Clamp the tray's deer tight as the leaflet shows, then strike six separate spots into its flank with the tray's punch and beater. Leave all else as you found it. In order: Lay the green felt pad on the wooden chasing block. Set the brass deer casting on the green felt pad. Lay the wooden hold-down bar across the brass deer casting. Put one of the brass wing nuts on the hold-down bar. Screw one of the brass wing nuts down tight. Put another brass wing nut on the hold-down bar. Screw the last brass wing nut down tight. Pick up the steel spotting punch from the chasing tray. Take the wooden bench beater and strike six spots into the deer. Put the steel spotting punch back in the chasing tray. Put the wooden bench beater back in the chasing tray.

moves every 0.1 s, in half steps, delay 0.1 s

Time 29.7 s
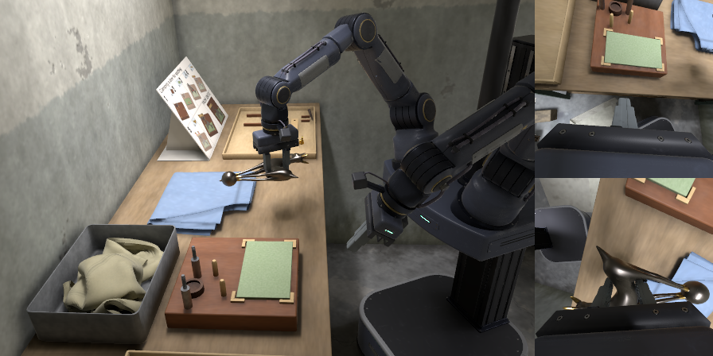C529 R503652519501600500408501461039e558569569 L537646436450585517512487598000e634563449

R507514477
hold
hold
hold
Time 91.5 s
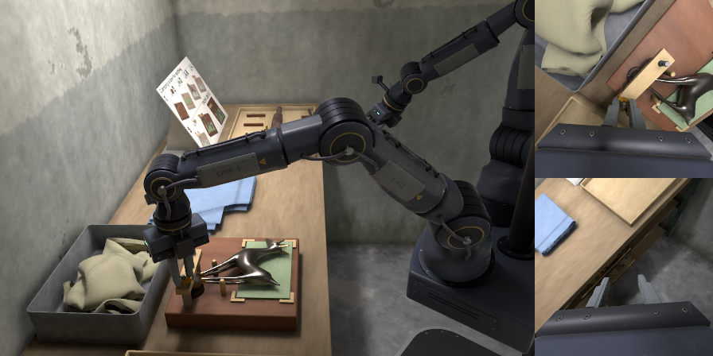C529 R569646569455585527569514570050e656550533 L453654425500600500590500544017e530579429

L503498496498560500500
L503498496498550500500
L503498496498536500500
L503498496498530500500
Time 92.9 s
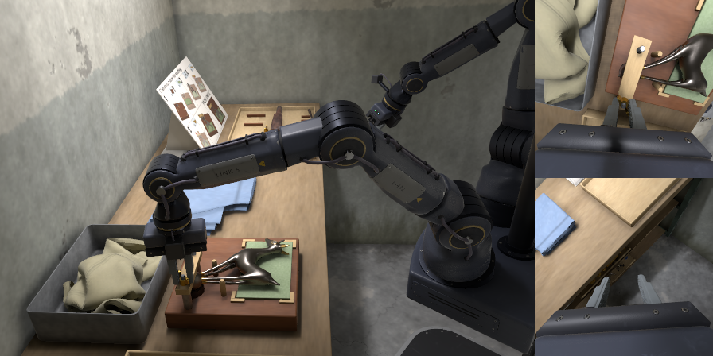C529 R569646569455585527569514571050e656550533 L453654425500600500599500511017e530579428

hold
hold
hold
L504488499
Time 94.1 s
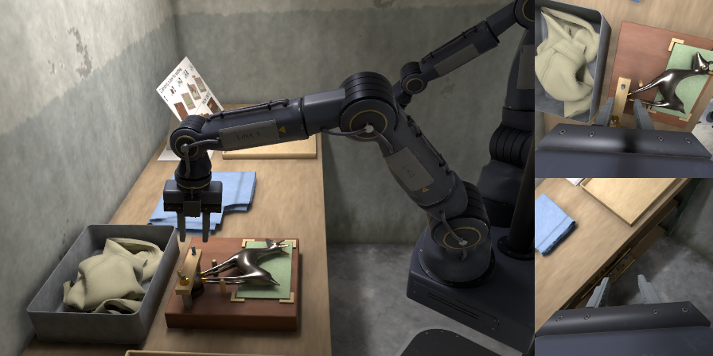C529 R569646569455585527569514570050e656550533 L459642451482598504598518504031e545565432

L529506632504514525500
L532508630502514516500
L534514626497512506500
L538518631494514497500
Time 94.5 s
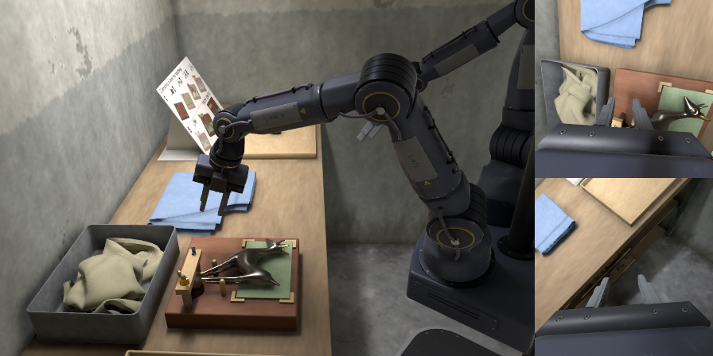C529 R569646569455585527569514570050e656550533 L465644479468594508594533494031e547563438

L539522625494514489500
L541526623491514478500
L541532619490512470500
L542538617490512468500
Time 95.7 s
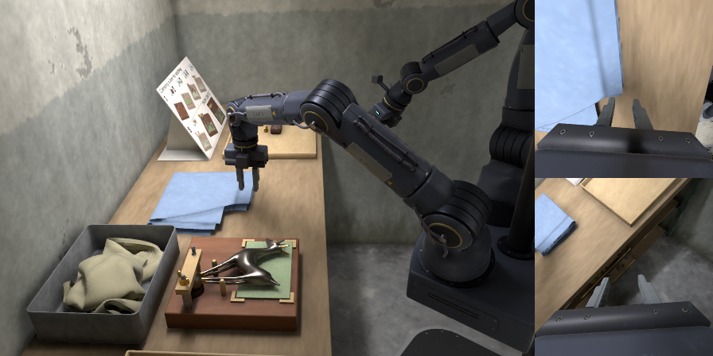C529 R569646569455585527569514570050e656550533 L481665530500600500597500476031e530584472

L502498500
hold
B502498500
L502498498 B505493500
B509487501
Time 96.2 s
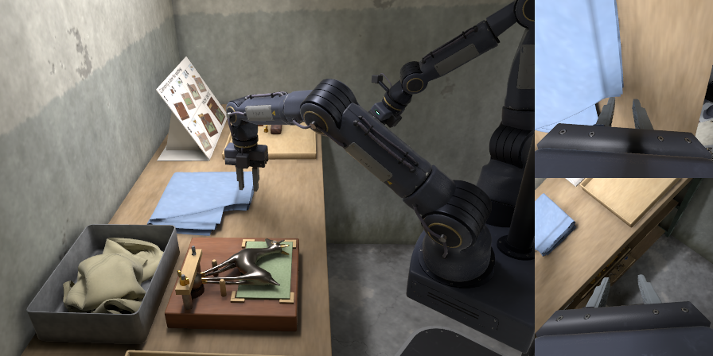C529 R569646571455585527569514571050e656550535 L481664533500600500597500476031e530584474

B514480501
B519474500
B523468500
B526463501
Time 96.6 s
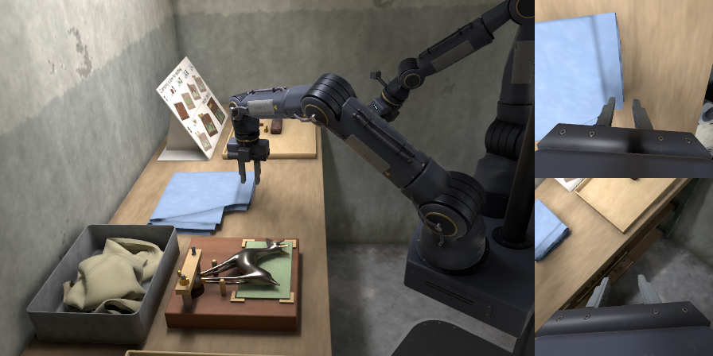C529 R570646583455585527569514571050e658550548 L483665545500600500597500476031e531584487

B530458502
B533453502
B535451501
B538447501
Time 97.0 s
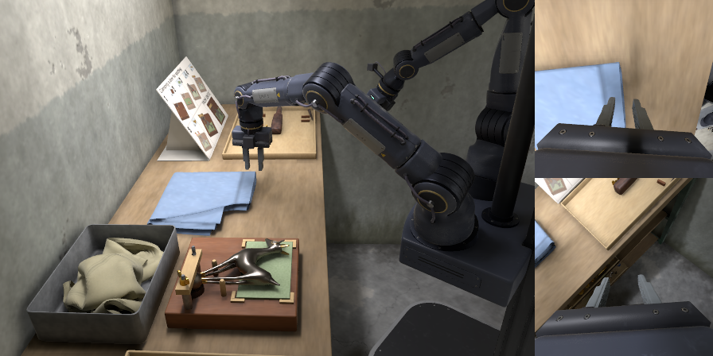C529 R572646607455585527569514571050e660550571 L485665568500600500597500476031e534584510

B541444501
B541442501
B542441501
B542442502
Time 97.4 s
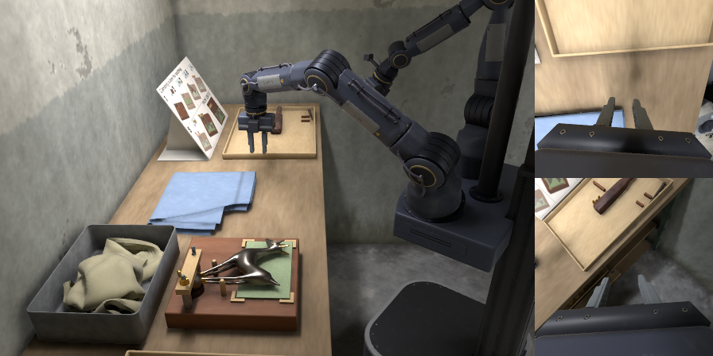C529 R575646637455585527569514571050e663550602 L488664598500600500597500477031e537584540

B541443502
B540443501
B539445501
B539446502
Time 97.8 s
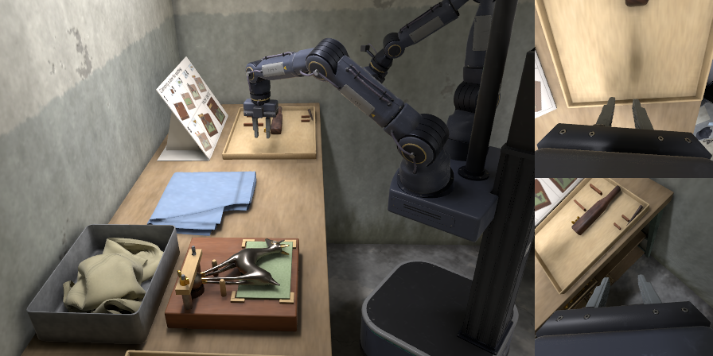C529 R578646667454585526568514572050e666550632 L491664627500600500597500477031e540584570

B535451501
B534453501
B530458501
B527463501
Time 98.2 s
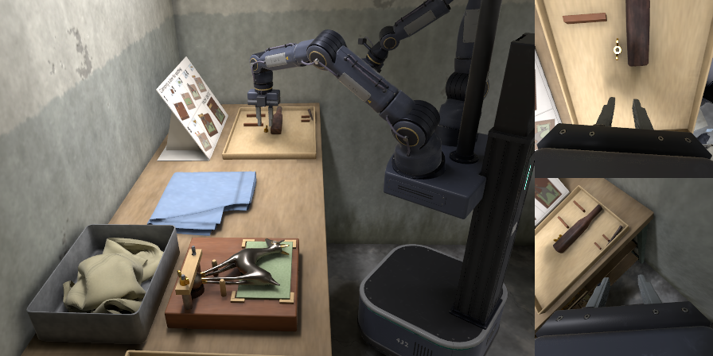C529 R580646692454585526568515572050e668550657 L493664651500600500597500478031e542584594

B522468501
B518474501
B514480501
B510487500
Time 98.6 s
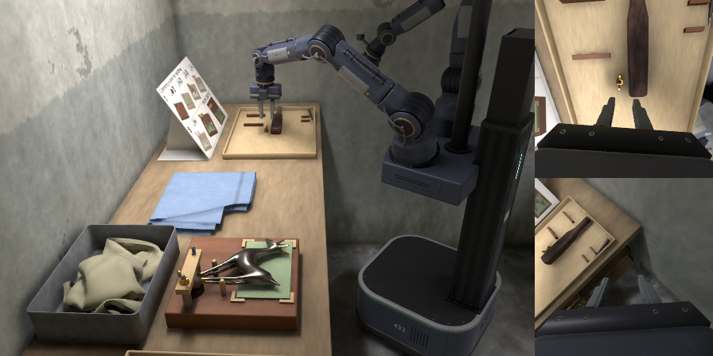C529 R581646706454585526568515572050e669550671 L494664665500600500597500478031e543584608

B505493500
hold
hold
hold
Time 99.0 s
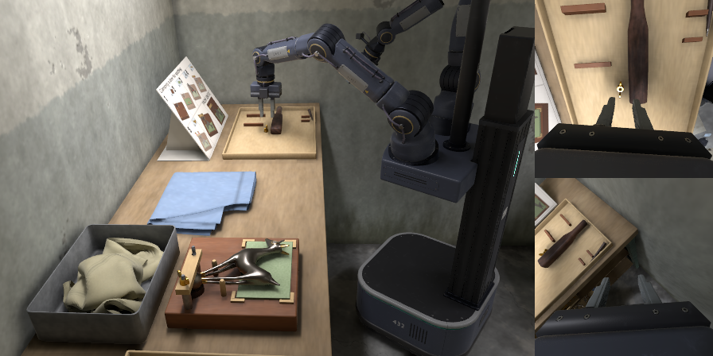C529 R581646707454585526568514572050e669550674 L494664667500600500598500478031e544584610

hold
hold
hold
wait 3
L495516493500502500482
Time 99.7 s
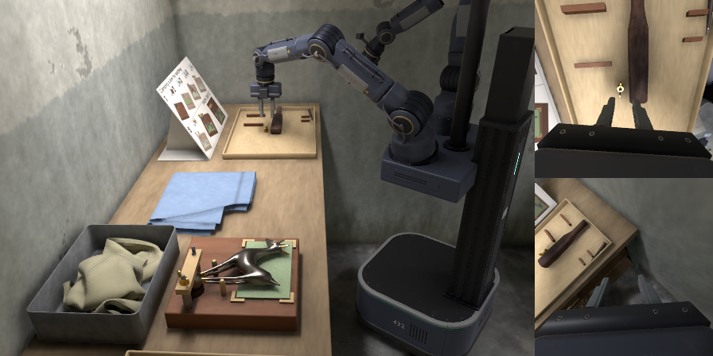C529 R581646708454585526568514572050e669550674 L494664667500600500597500478031e544584610

L488534488500506500500
L486546488500506500500
L491544493500504500500
L497540495
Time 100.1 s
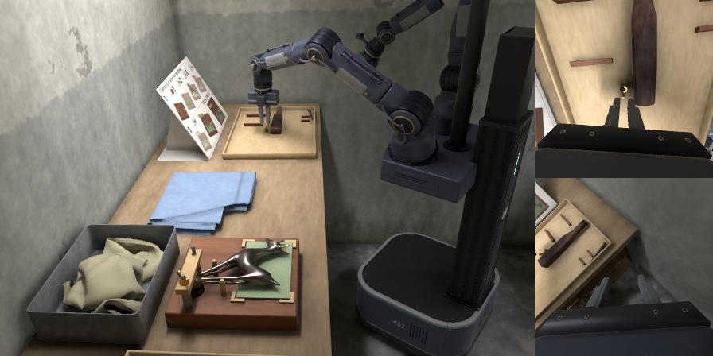C529 R581646708454585526568514572050e669550674 L491673665500600500597500474013e541588610

L498532498
L500518498
hold
hold
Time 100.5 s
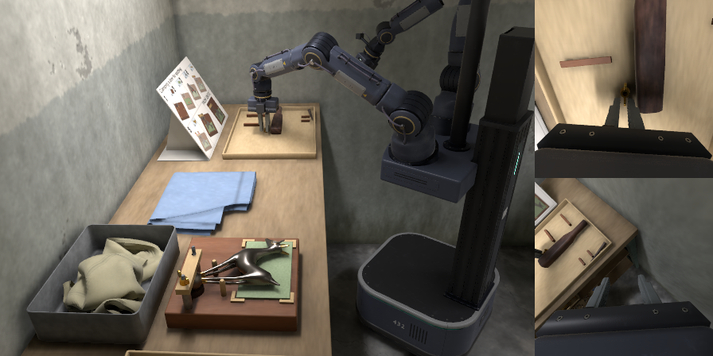C529 R581646708454585526568514572050e669550674 L491678665500600500597500474013e539590611

L502496500502500500487
hold
hold
hold
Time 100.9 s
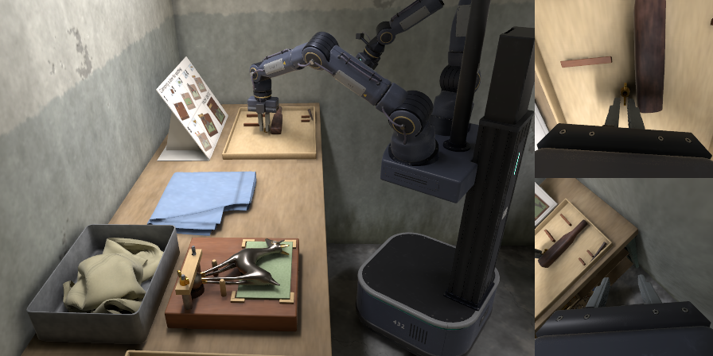C529 R581646708454585526568514572050e669550674 L491678665500600500597500474013e539590611

hold
hold
hold
L496496501
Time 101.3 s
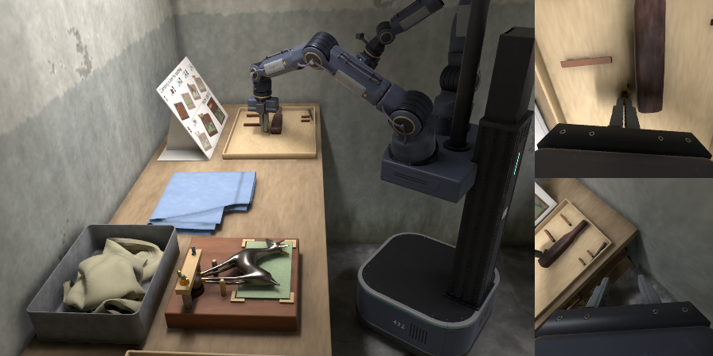C529 R581646708454585526568514572050e669550674 L491678665500600500597500474003e540590611

L490496503
L485498504
L486500502500500500511
L492500501
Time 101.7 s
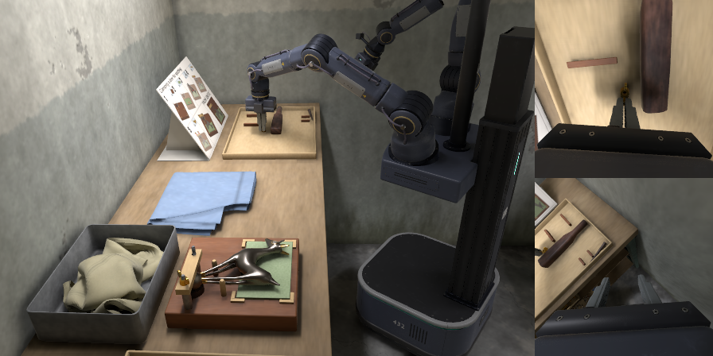C529 R581646708454585526568514572050e669550674 L488678666500600500597500474003e538592612

L498500500
hold
hold
hold
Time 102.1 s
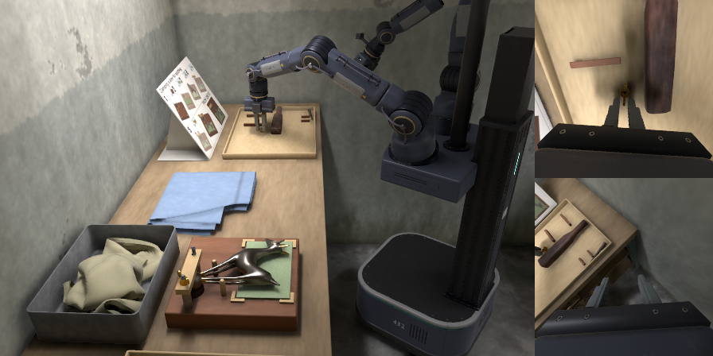C529 R581646708454585526568514572050e669550674 L487678666500600500597500474014e538593612

L502492500
L503468505
L505444509
L508440517
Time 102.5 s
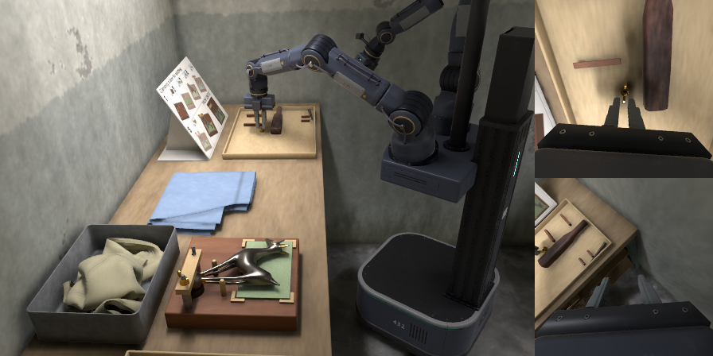C529 R581646708454585526568514572050e669550674 L488672667500600500597500474014e540590612

L509450523500500500517
L506472517
L503490507
hold
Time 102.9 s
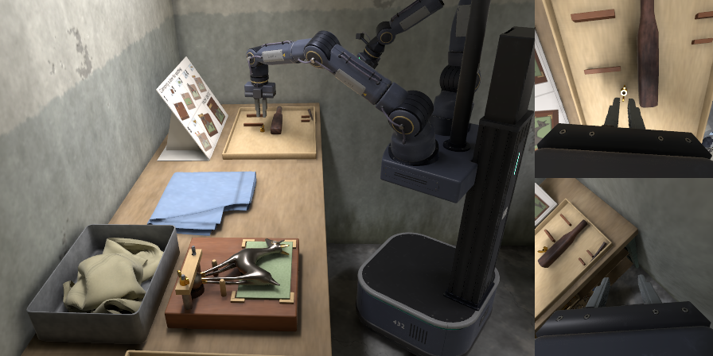C529 R581646708454585526568514572050e669550674 L489665670500600500597500474022e541590614

hold
hold
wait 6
L502518498500506500500
L502540498498512502500
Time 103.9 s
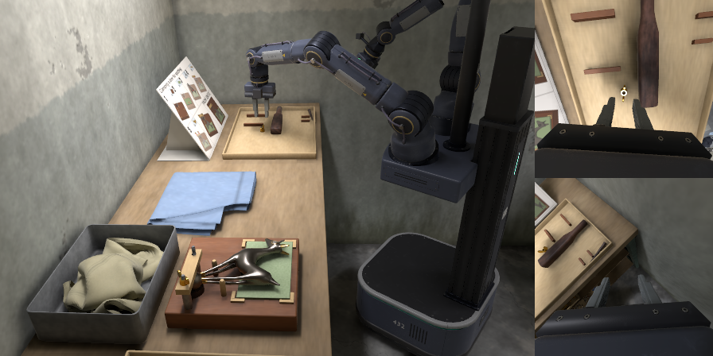C529 R581646708454585526568514572050e669550674 L489667670500600500596500472031e541590614

L500552498498512502500
L500552500500508500500
L502544500
L502532500
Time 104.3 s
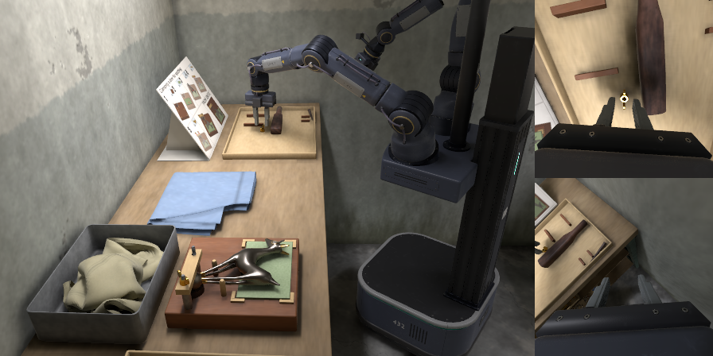C529 R581646708454585526568514572050e669550674 L488677670500600499594500466031e539594615

L502516498
hold
hold
L500496498500500502469
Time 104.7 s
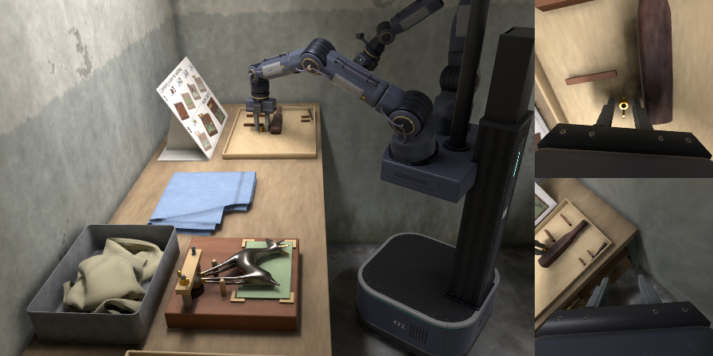C529 R581646708454585526568514572050e669550674 L489680670500600500594500466031e538595616

hold
L502498500
hold
hold
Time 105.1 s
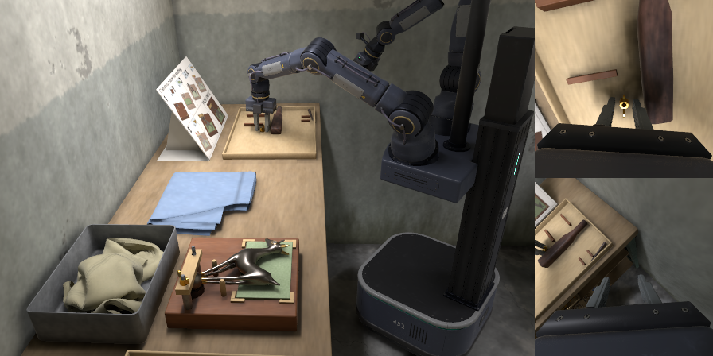C529 R581646708454585526568514572050e669550674 L488680670499600499594500466023e538595616

hold
hold
hold
L502466498
L499432492
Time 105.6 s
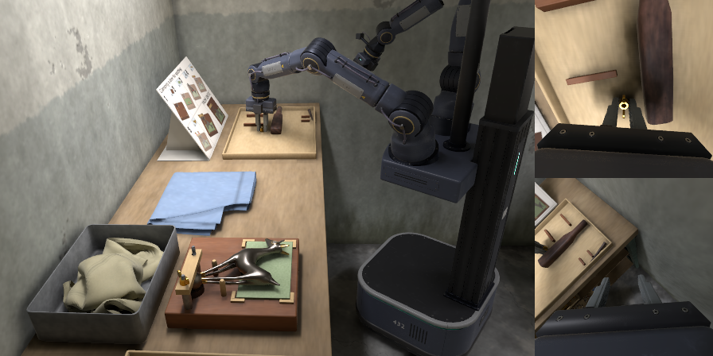C529 R581646708454585526568514572050e669550674 L489680670500600499594500466017e539594615

L492408471500490500500
L486406445500476498500
L479414422500460500500
L477430408500448500500
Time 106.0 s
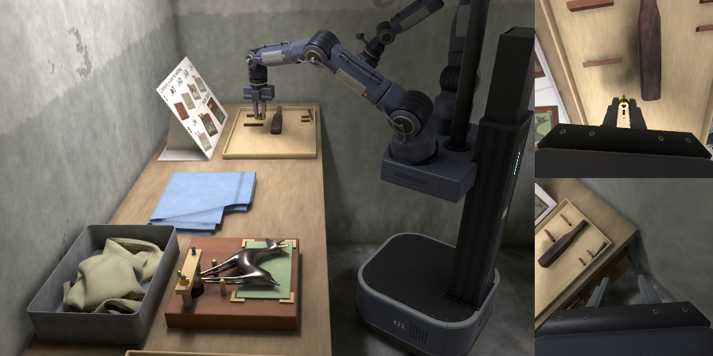C529 R581646708454585526568514572050e669550674 L486661662500600500598500478017e542584607

L476448404500442500500
L474454397500438498500
L475460395500438498500
L473464393500438500500
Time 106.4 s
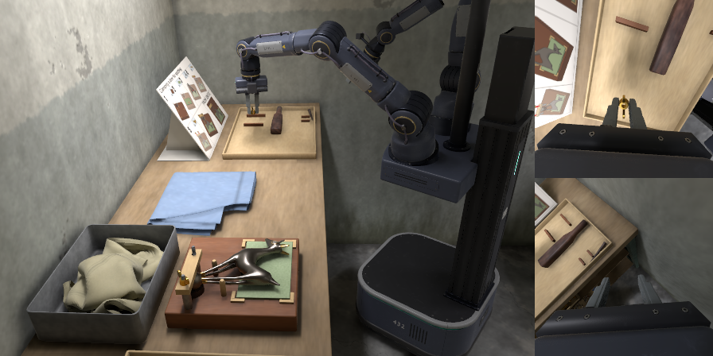C529 R581646708454585526568514572050e669550674 L480650641500600500598500522017e545578596

L473468395498440500500
L472472397498440500500
L471476393500438500500
L473478393500440500500
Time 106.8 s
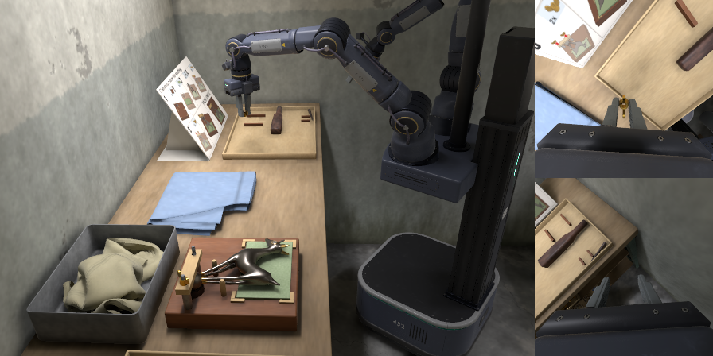C529 R581646708454585526568514572050e669550674 L474644618501600500577500563017e546575588

L473480393500440500500
L473482391498440500500
L472488389498440500500
L473492395500442500500
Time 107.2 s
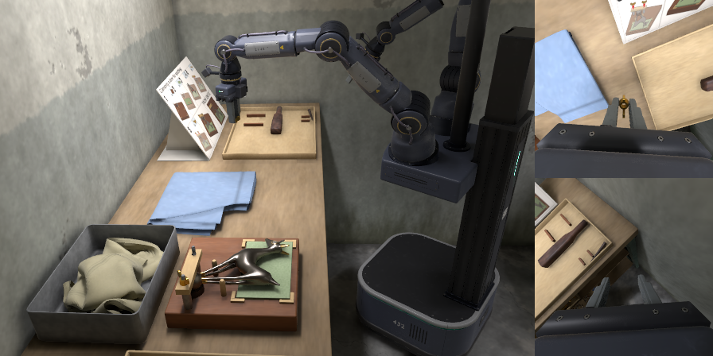C529 R581646707454585526568514572050e669550674 L467640595501600500542500591017e544578582

L471498391500450500500
L474504397500464500500
L480514418498480502500
L488518446498492502500
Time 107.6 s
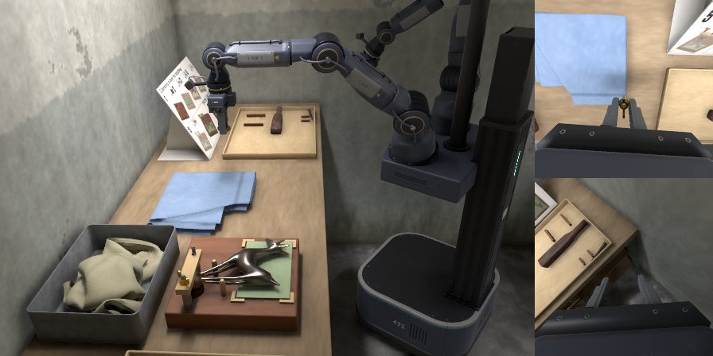C529 R581646707454585526568514572050e669550674 L461641572501600501509499600017e538585575

L496512473
L501502492
hold
hold
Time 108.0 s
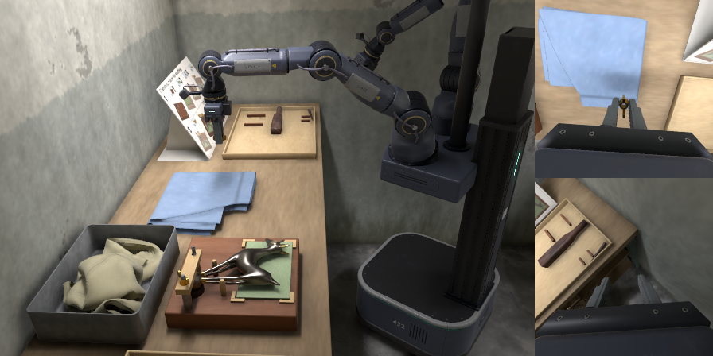C529 R581646707454585526568514572050e669550674 L460643567501600500508500600017e537587574

B499501500
B495506500
B490514500
L503498496502500500500 B485521500
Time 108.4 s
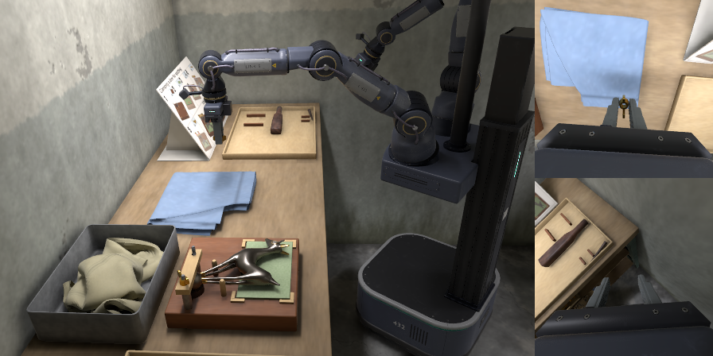C529 R581646705454585526568515572050e669550670 L459643564501600499508501600017e537587570

B480527500
B476533500
B471540500
B468544500
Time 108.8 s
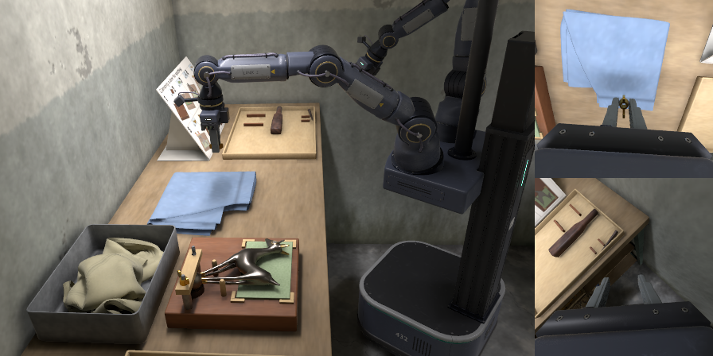C529 R579646687454585526568515572050e667550653 L458643546501600500508500600017e536587553

L502500500 B464549500
B462552500
B460555500
B459556500
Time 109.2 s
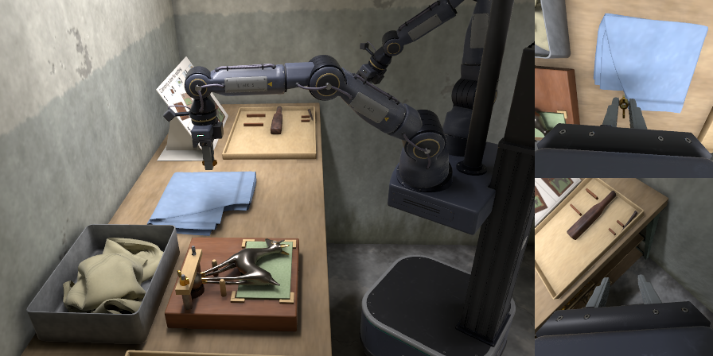C529 R577646659454585526568514572050e665550626 L456643519501600500508500600017e534587526

B458557500
B459556500
B459556500
B461553500
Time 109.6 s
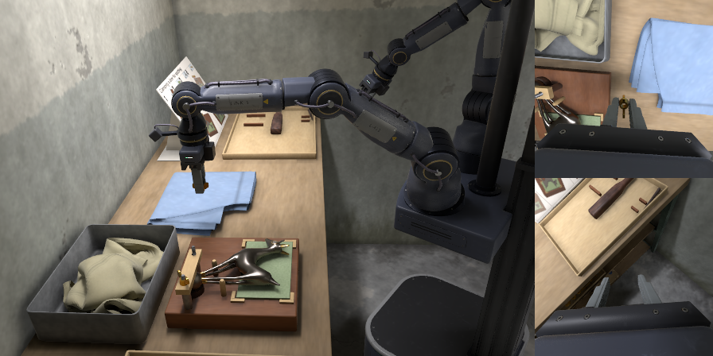C529 R575646629454585526568514572050e663550596 L454643489501600500508500600017e531587496

B463551500
B466547500
B469542500
B473537500
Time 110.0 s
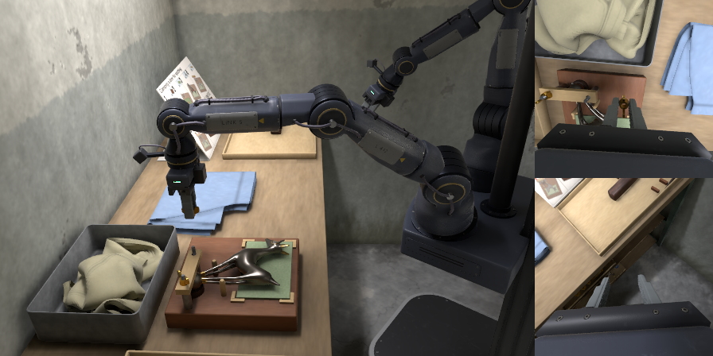C529 R573646604454585526568514572050e661550570 L452643464501600500508500600017e529587470

B478530500
B482525500
B487518500
B492511500
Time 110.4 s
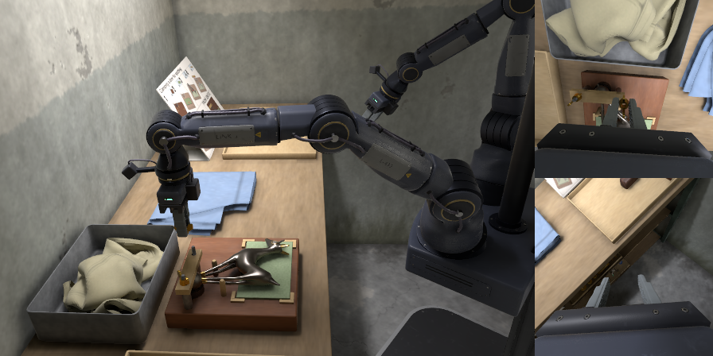C529 R572646590454585526568514572050e660550557 L451643450501600500508500600017e528587457

hold
hold
hold
hold
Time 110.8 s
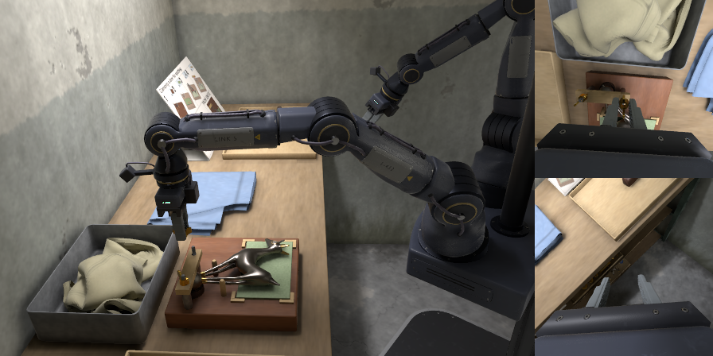C529 R572646589454585526568515572050e660550555 L451643449501600500508500600017e528587456

hold
hold
hold
L505492495
L505492491
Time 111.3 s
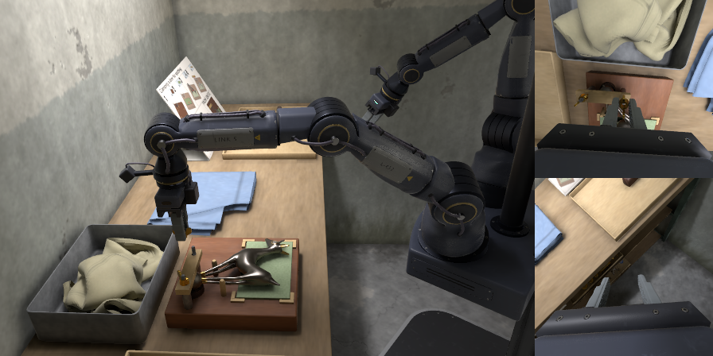C529 R572646589454585526568514572050e660550555 L451643449501600500508500600017e528587455

L503510492
L503528496
L504522499
L504506499
